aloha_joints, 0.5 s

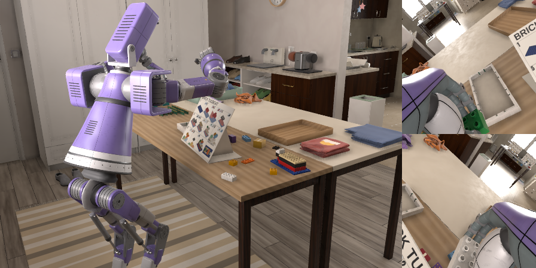R joints 108 25 -62 73 48 -90 49, 669 -138 1119, 0 0 -100, 98 -19 0, 58, tips 16 10 124, 23 83 126, 6 82 125, -10 43 55. L joints 116 45 -74 63 92 -70 -13, 655 277 1121, 0 0 -100, -87 50 0, 26, tips 15 -27 124, 24 -67 125, 6 -68 125, -10 -43 56. Torso joints 454. Base. Camera -1079 -1139 1498, 80 52 -30, 54 -84 -3
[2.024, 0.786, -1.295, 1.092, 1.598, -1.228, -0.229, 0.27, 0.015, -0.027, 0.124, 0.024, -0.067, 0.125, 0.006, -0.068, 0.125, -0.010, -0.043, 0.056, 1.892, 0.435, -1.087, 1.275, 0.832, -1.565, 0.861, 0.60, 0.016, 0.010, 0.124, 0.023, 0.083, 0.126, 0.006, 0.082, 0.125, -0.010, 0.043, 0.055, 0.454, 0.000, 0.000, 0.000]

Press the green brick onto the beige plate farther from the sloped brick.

[2.025, 0.789, -1.296, 1.102, 1.595, -1.227, -0.222, 0.11, 0.019, -0.057, 0.113, 0.022, -0.052, 0.120, 0.006, -0.054, 0.120, -0.010, -0.043, 0.056, 1.891, 0.438, -1.086, 1.279, 0.833, -1.567, 0.861, 0.45, 0.018, 0.037, 0.120, 0.023, 0.069, 0.124, 0.006, 0.068, 0.123, -0.010, 0.042, 0.056, 0.454, -0.012, -0.074, -0.299]
